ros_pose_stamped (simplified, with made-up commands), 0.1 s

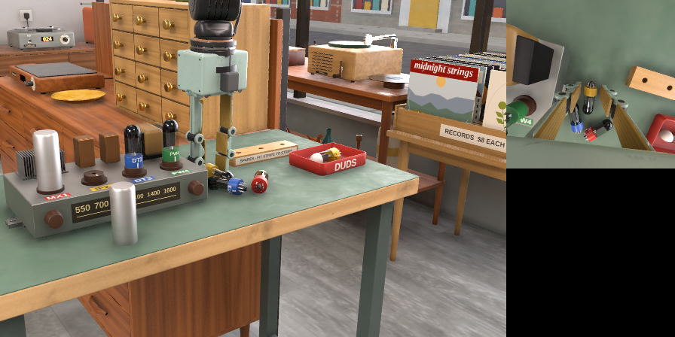R 1039 -315 28, 3 1 -100, 15 -99 0, 51. Camera 88 278 393, 76 -56 -31, -59 -81 2
pose: {position: {x: 1.0385, y: -0.3147, z: 0.0283}, orientation: {x: -0.997, y: -0.077, z: -0.017, w: 0.002}}
gripper: {position: 0.0506}

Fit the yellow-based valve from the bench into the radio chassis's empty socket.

gripper: {position: 0.0106}
